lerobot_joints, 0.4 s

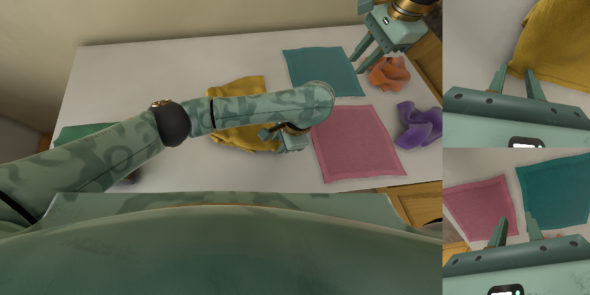R joints 117 58 -113 93 -112 99 -95, 518 -368 958, -1 -1 -100, 99 12 -1, 34. L joints 63 -20 -82 73 92 -121 -132, 345 -180 807, -1 -1 -100, 99 16 -1, 36. Torso joints 281. Base. Head 0 69. Camera 145 0 1290, 36 0 -93, 0 -100 0
{"right_j1.pos": 117.1, "right_j2.pos": 58.4, "right_j3.pos": -113.0, "right_j4.pos": 93.0, "right_j5.pos": -111.8, "right_j6.pos": 98.7, "right_j7.pos": -95.0, "right_grip.pos": 31, "left_j1.pos": 63.1, "left_j2.pos": -19.9, "left_j3.pos": -81.7, "left_j4.pos": 73.0, "left_j5.pos": 92.4, "left_j6.pos": -120.6, "left_j7.pos": -131.9, "left_grip.pos": 33, "t1.pos": 281.0, "forward.pos": 0.0, "left.pos": 0.0, "turn_left.pos": 0.0, "pan.pos": 0.1, "tilt.pos": 68.8}

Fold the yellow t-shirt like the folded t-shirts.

{"right_j1.pos": 117.1, "right_j2.pos": 58.4, "right_j3.pos": -113.0, "right_j4.pos": 93.0, "right_j5.pos": -111.7, "right_j6.pos": 98.7, "right_j7.pos": -95.0, "right_grip.pos": 31, "left_j1.pos": 62.7, "left_j2.pos": -20.0, "left_j3.pos": -81.9, "left_j4.pos": 72.5, "left_j5.pos": 91.6, "left_j6.pos": -119.9, "left_j7.pos": -132.6, "left_grip.pos": 33, "t1.pos": 281.0, "forward.pos": 0.1, "left.pos": 0.0, "turn_left.pos": 0.0, "pan.pos": 0.1, "tilt.pos": 68.8}
